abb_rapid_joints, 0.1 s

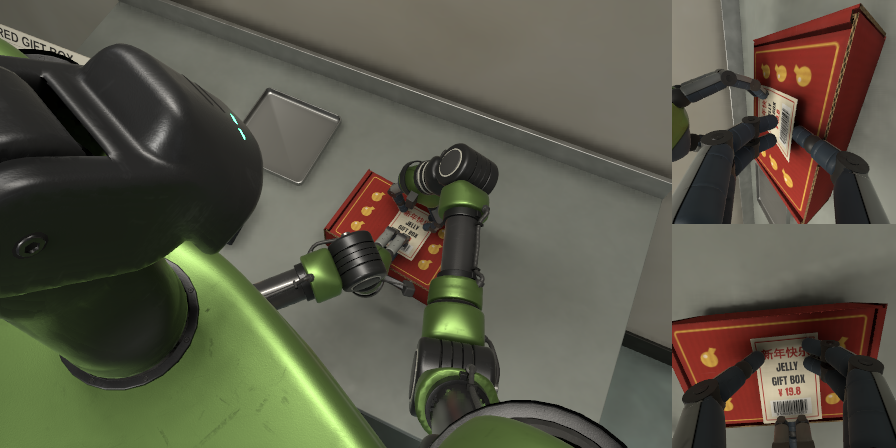R joints -28 23 67 37 -74 107, 546 94 92, 3 0 -100, 7 -100 0, 41, tips 0 -30 146, 12 27 146, -12 28 147. L joints -31 -15 108 -7 -83 35, 458 85 100, 79 6 -61, -61 -5 -79, 15, tips 0 17 146, 12 -15 146, -12 -15 146. Torso joints 763. Base. Camera 23 -143 1147, 35 29 -89, 61 -79 -2
T_ROB_R: MoveAbsJ [-27.8,23.0,66.8,37.2,-73.5,107.1], vmax, fine, tool0;
T_ROB_R: g_MoveTo 41.0;
T_ROB_R: Set_thumb [0.0,-30.1,145.6];
T_ROB_R: Set_index [11.5,27.5,146.1];
T_ROB_R: Set_middle [-11.5,28.4,146.6];
T_ROB_L: MoveAbsJ [-30.8,-14.9,107.8,-7.1,-82.7,35.3], vmax, fine, tool0;
T_ROB_L: g_MoveTo 15.0;
T_ROB_L: Set_thumb [0.0,17.0,146.0];
T_ROB_L: Set_index [11.5,-15.3,146.4];
T_ROB_L: Set_middle [-11.5,-14.9,146.2];
Set_torso [763.1];
Set_base [0.0,0.0,0.0];

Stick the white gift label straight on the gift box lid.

T_ROB_R: MoveAbsJ [-27.6,22.9,65.8,37.4,-72.7,106.3], vmax, fine, tool0;
T_ROB_R: g_MoveTo 39.9;
T_ROB_R: Set_thumb [0.0,-29.6,146.4];
T_ROB_R: Set_index [11.5,28.1,146.3];
T_ROB_R: Set_middle [-11.5,26.2,146.8];
T_ROB_L: MoveAbsJ [-31.5,-15.8,108.8,-7.0,-83.2,36.0], vmax, fine, tool0;
T_ROB_L: g_MoveTo 15.7;
T_ROB_L: Set_thumb [0.0,17.3,145.1];
T_ROB_L: Set_index [11.5,-16.0,146.3];
T_ROB_L: Set_middle [-11.5,-15.4,146.1];
Set_base [-0.1,0.0,0.0];
